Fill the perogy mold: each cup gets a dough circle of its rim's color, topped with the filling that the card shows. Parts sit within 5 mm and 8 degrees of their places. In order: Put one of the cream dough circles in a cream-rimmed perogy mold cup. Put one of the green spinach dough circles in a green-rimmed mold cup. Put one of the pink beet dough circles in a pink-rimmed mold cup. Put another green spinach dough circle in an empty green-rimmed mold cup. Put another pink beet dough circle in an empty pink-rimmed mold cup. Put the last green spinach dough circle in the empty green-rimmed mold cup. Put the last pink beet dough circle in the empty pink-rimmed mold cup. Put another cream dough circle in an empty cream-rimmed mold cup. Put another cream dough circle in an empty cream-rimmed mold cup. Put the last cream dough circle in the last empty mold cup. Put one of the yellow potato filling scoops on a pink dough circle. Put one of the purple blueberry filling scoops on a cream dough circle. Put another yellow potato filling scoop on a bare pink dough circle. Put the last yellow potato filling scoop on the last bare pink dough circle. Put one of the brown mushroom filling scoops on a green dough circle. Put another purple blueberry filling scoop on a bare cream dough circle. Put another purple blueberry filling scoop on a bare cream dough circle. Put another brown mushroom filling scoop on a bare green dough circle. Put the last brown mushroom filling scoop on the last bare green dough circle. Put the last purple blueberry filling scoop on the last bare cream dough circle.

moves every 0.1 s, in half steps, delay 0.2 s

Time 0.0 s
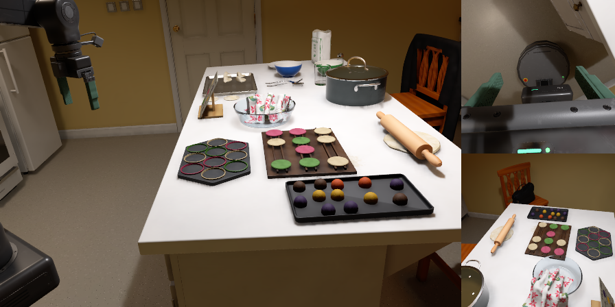C524 R396564490500600500581500442110e349476416

hold
B502501498
B508505494
B515511488
B523516481
B530521475
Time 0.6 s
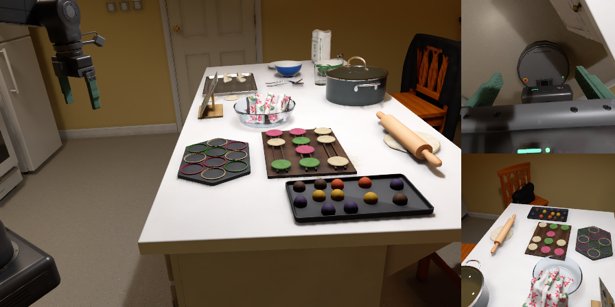C524 R398564492500600501580500440110e350476420

B537525470
B543529466
B548531461
B551534458
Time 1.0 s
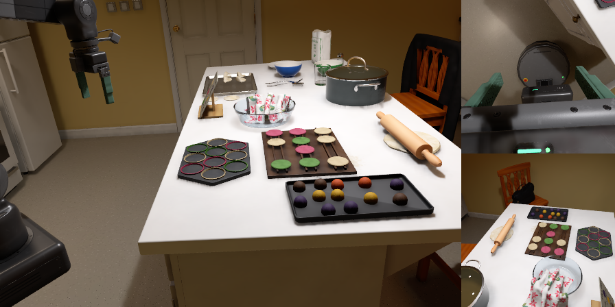C524 R408564508500600501574500432110e352476437

B554536456
B557537454
B558537453
B557537454
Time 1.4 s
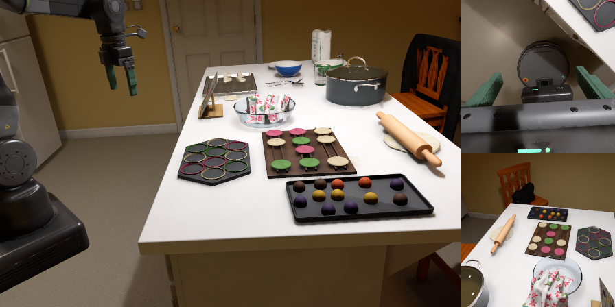C524 R424564526500600500564500423110e358476464

B556537455
B554536456
B550533459
B546530463
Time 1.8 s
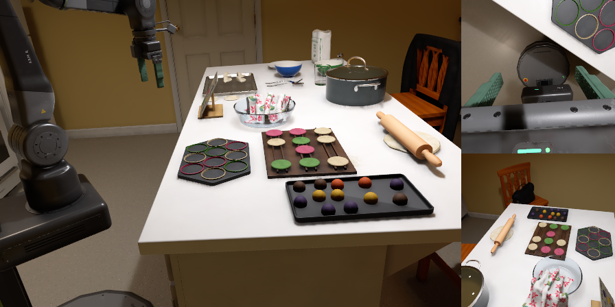C524 R440564541500600500554500416110e369476490

B541527467
B534523471
B527519477
B520514483
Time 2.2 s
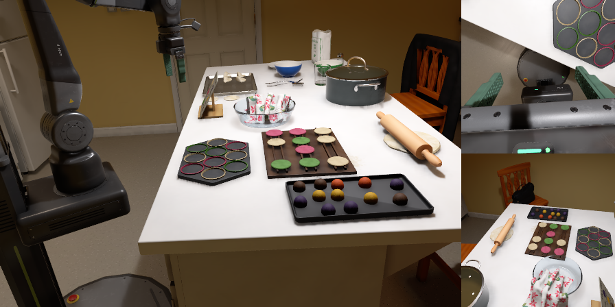C524 R456564553500600500544500410110e379476508

B513509489
B506504495
hold
hold
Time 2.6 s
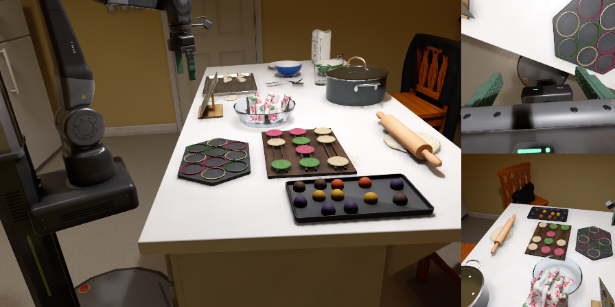C524 R460564555500600500541500409110e383476514

hold
R500500500
hold
hold
R522500505503490492500
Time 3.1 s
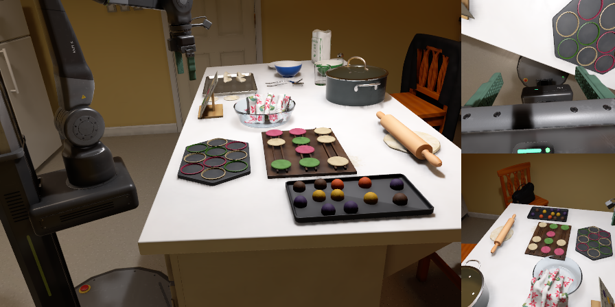C524 R460564555500600500542500409110e383476514

R549498511508480482500
R575498517512476480500
R595498522512476480500
R599500523513476481500
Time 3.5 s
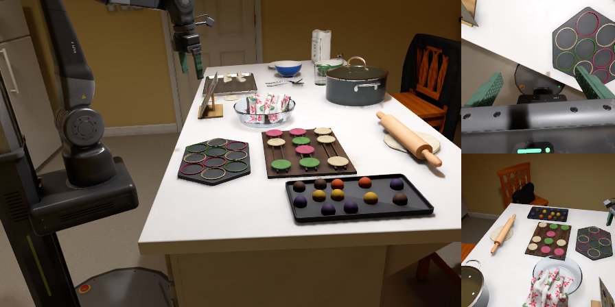C524 R470564557510599506552500415110e385476516

R590498523514476480500
R570496517514476480500
R547496512514478483500
R524498506509486489500
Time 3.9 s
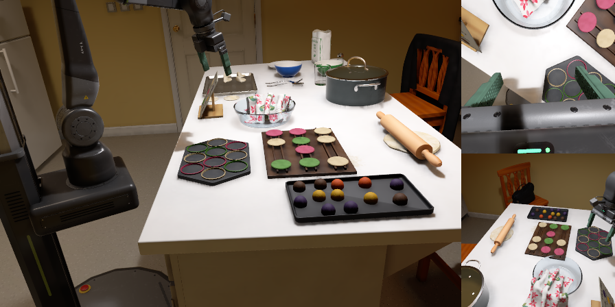C524 R489564562521596519567500426110e394477521

R507498502
hold
hold
hold
hold
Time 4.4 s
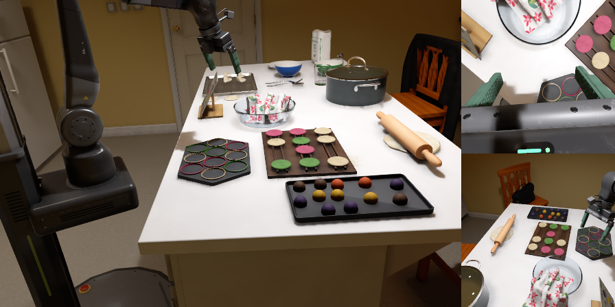C524 R492564563524594524571500430110e395477521

R497500500
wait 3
R511502485495486504460
R526506469491472508460
R546518453488468510460
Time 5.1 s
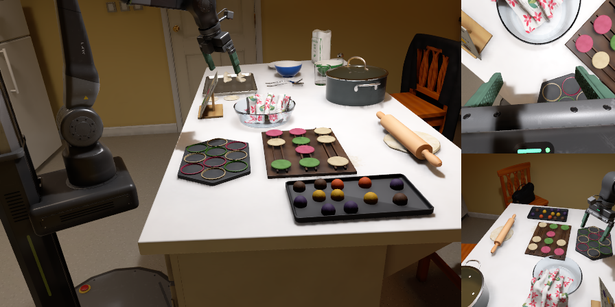C524 R493564562522595524574499433110e397477522

R560530441488468510500
R563542438487468509460
R560550441487468506500
R557556443485468505500
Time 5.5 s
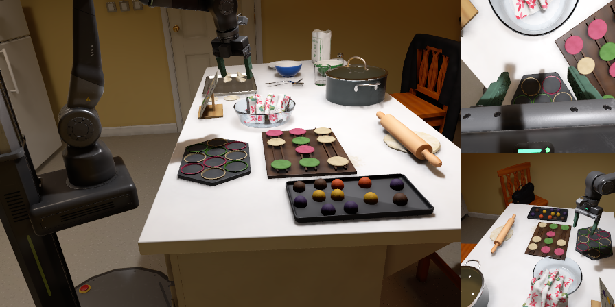C524 R505570550510598519588500453069e413481525

R553560444485468505500
R551566449485468505500
R548570451484468503500
R543576455486468502500
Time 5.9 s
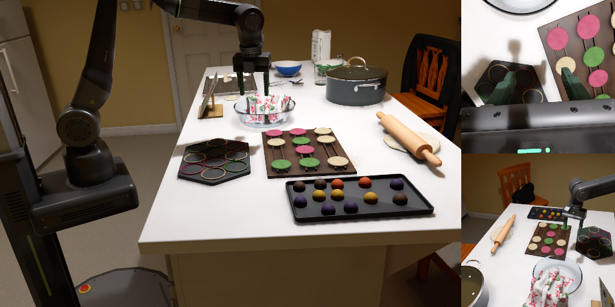C524 R517584539502600510597500476069e431489527

R539578459487470500500
R532578467492482499500
R525576476496494498500
R514560483
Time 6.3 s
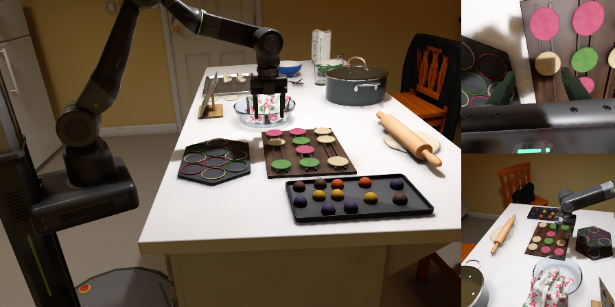C524 R527601530499600501600501496069e445498528

R506540492
R502518499
hold
R497498500
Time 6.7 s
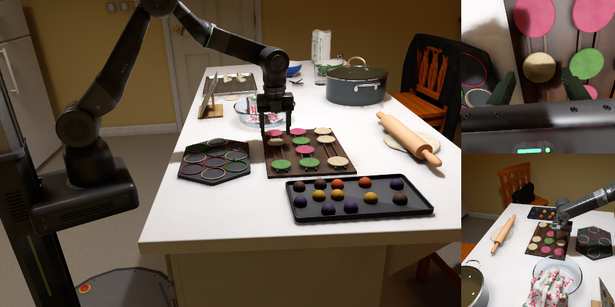C524 R529611528500600500600500496069e451503528

hold
hold
hold
R498498501
hold
R497498503
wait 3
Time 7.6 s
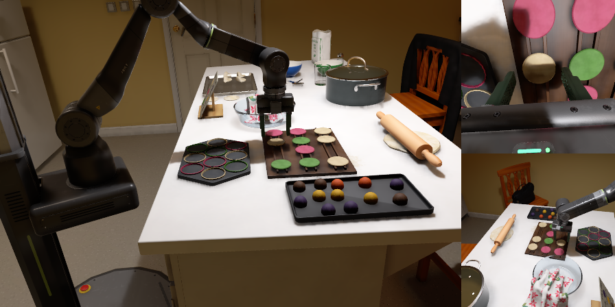C524 R529611528500600500600500496069e450502528

R500514497
R500530497
R500534497
R499524498500500500497
R497514500
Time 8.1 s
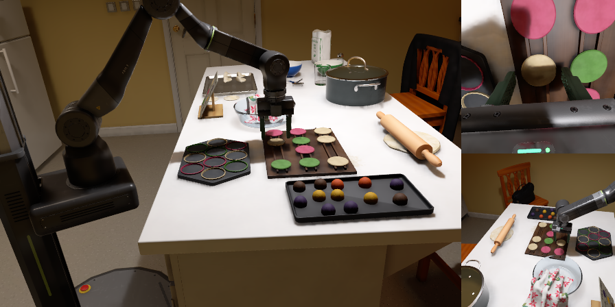C524 R529615527500600500600500496069e453505528

hold
R498500501500500500496
hold
R497498500499500498497
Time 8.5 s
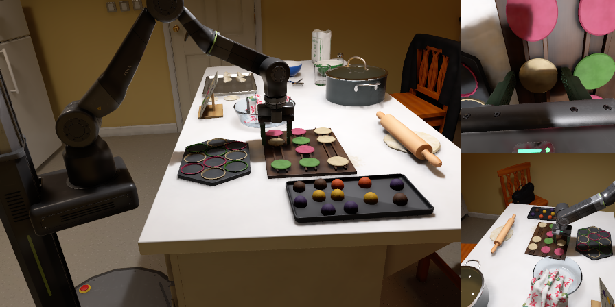C524 R529618527500600500600500496065e454506528

R497498500
R498498501500500500497
hold
R497498500500500500497
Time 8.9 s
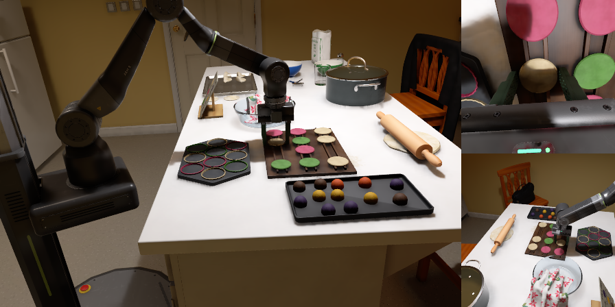C524 R529618527500600500600500496059e454506528

R497498500
hold
hold
R497476500
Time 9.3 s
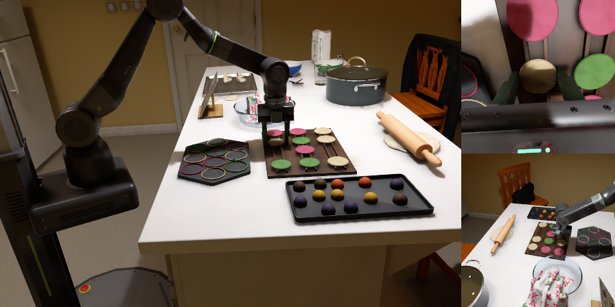C524 R529618527500600500600500496056e454506528

R493454498
R464444492
R432448485
R409460480
R401474480
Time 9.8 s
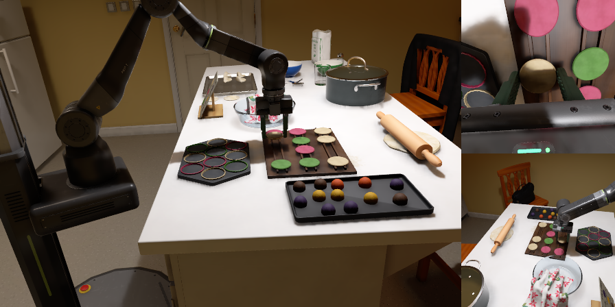C524 R524609526500600500600500496056e445498526

R397486478
R398492477
R398496477
R397500478
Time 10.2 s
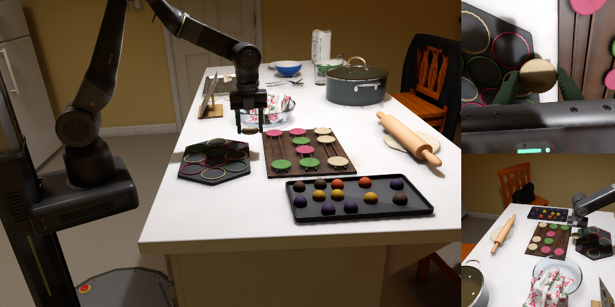C524 R500604520500600500600500496056e428487523

R395506476
R398510477
R405516478
R415522481
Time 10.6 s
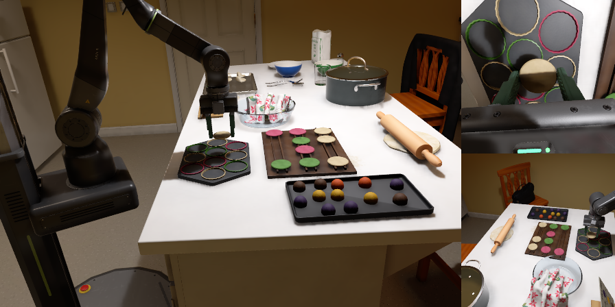C524 R481605516500600500600500496056e413481519

R437526485
R462524493
R485514497
R494504500
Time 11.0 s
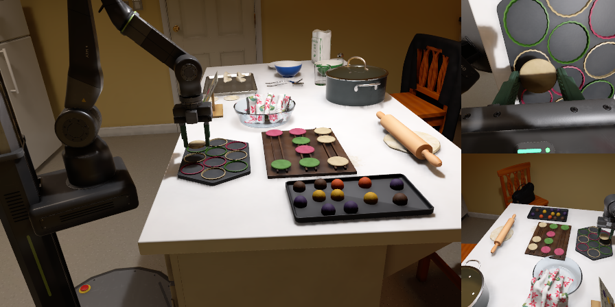C524 R464611512500600500600500496056e408479518

hold
hold
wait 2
R500500500
hold
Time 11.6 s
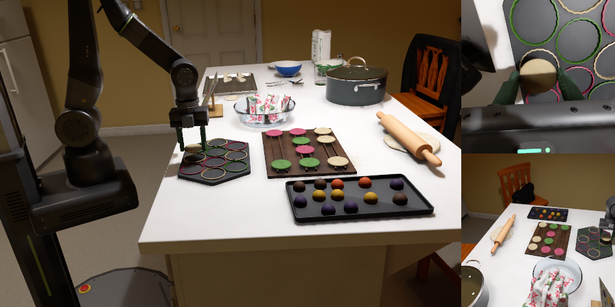C524 R464611512500600500600500496056e408479518

R500500500
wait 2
R502512499
R500526497
R500528497
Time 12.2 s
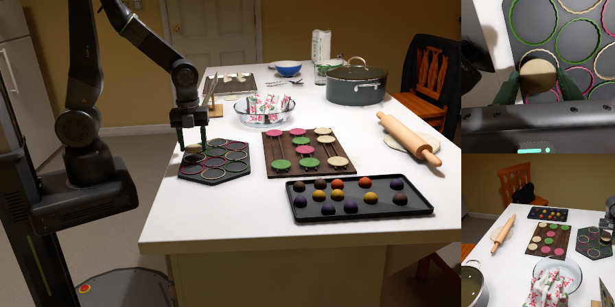C524 R464613512500600500600500496056e410480518

R500520500500500500512
R498512501
hold
hold
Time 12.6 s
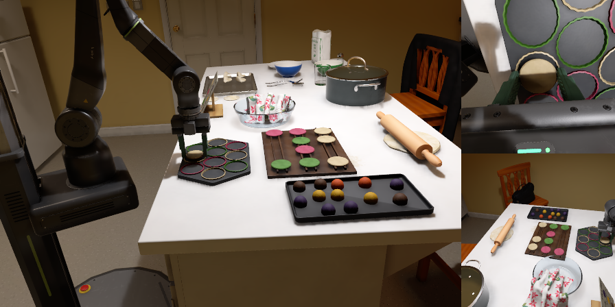C524 R464617511500600500600500496056e415481519

hold
hold
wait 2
R499478498
R503456497
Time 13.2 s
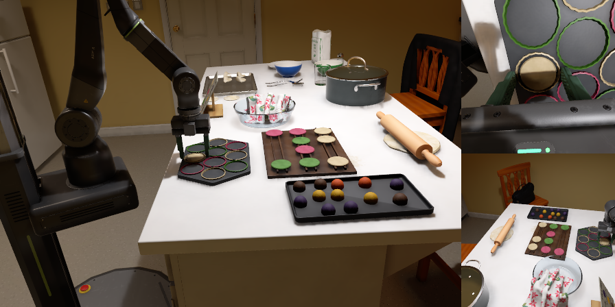C524 R464617511500600500600500496068e415481519

R531446487
R563448475
R585460467
R594476465
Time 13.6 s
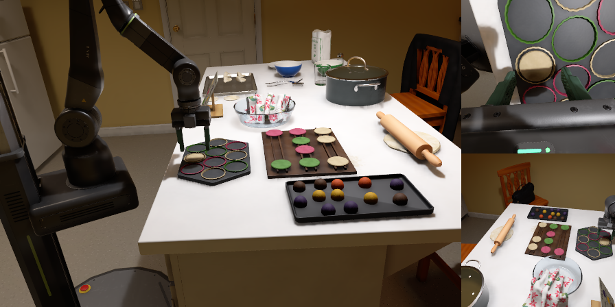C524 R471607509500600500600500496068e410480517

R598488464
R597492462
R597496462
R597500462
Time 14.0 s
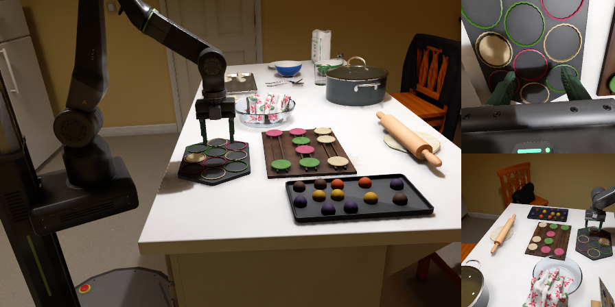C524 R490603502499600500600501496068e424485515

R595506463
R594510462
R589516466
R579522469
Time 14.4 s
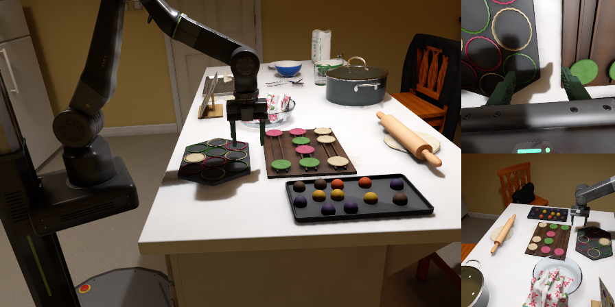C524 R511604494499600500600501496068e440494511

R556526479
R531524487
R512512495
R502502499
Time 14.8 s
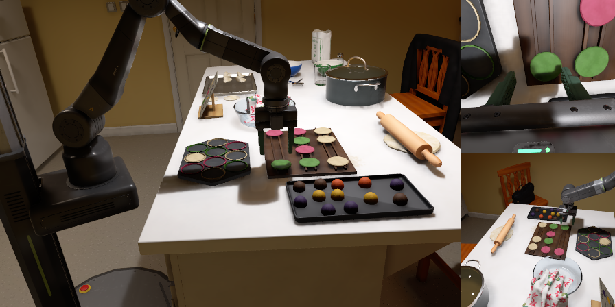C524 R527610487499600500600501496068e452502509

hold
hold
hold
hold
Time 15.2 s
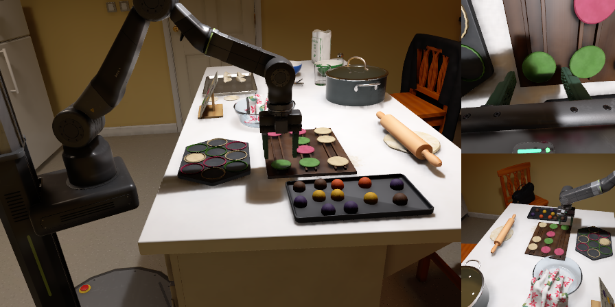C524 R528611487500600500600500496068e452503509

hold
R496498501
hold
R497498503
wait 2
R500514500
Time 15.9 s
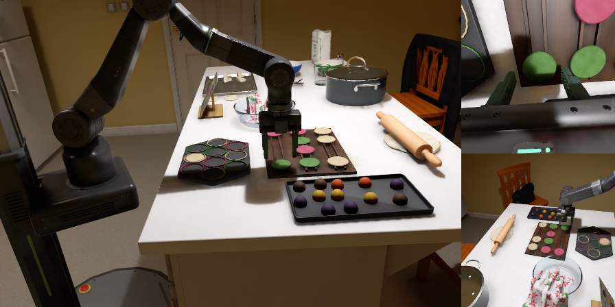C524 R528611487500600500600500496068e452503509

R500530500
R500534500
R498524501502500499497
R498514501502500499496
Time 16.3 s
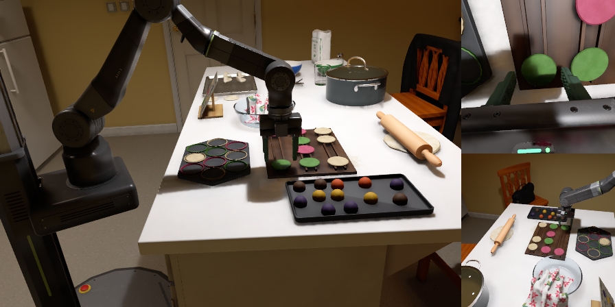C524 R528615487500600500600500496068e455505508

R497504500
R497500500
R498498501499500498497
hold
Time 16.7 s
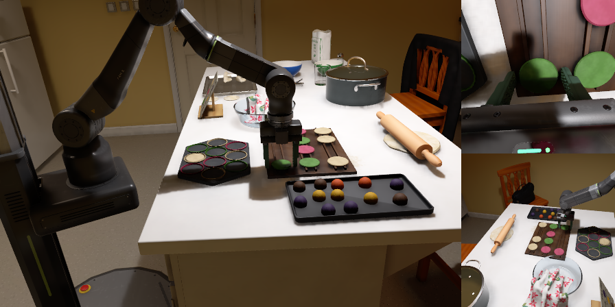C524 R528618487500600501600500496064e455506508

R497498503500500500497
hold
R497498500500500500497
hold
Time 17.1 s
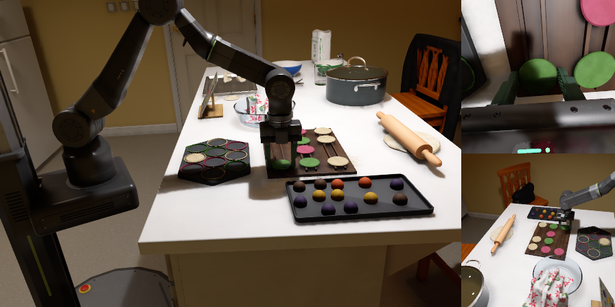C524 R528618487500600500600500496058e455506508

hold
hold
R498476501
R493456504
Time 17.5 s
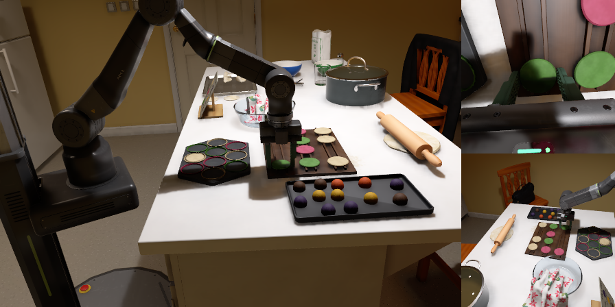C524 R528618487500600500600500496055e455506508

R470444520
R445444537
R427454550
R419472556
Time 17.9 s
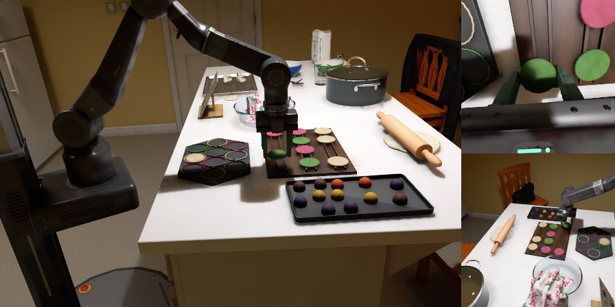C524 R520606492501600500600499496055e447498511

R415484557
R413488559
R413492559
R413496559
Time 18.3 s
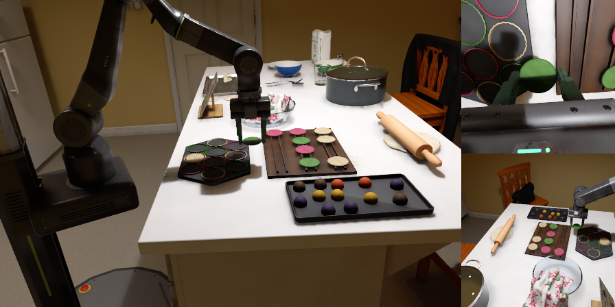C524 R504603503501600500600499496055e431488516

R415500557
R415504557
R415508557
R415512557
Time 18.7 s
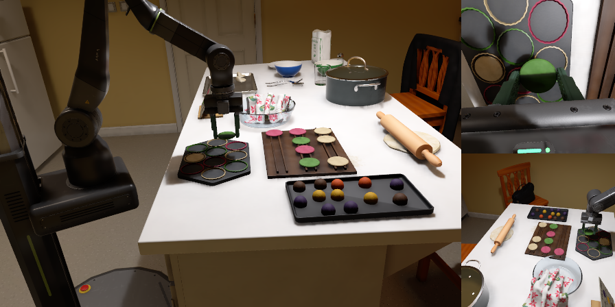C524 R486604516501600500600499496055e417482520

R421520552
R430524547
R451526534
R470526520
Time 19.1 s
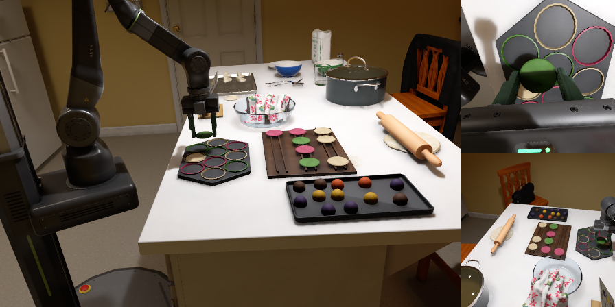C524 R469608527501600500600499496055e408480523

R487516509
hold
hold
hold
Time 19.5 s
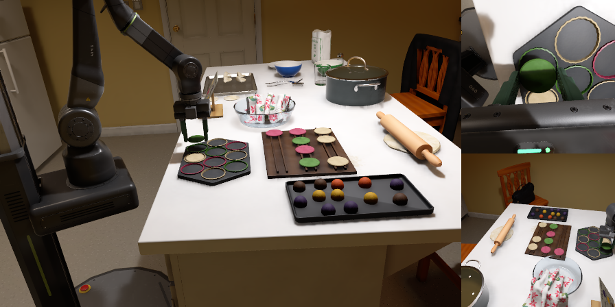C524 R465611530500600500600500496055e408480524

hold
R500500500
R502502499
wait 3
R497512500
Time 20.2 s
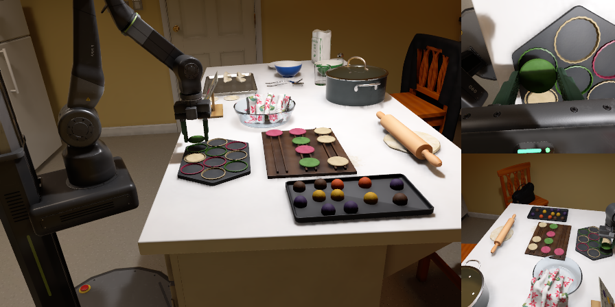C524 R465612530500600500600500496055e408480524

R497524500
R500526500
R499520498500500500513
R497512500
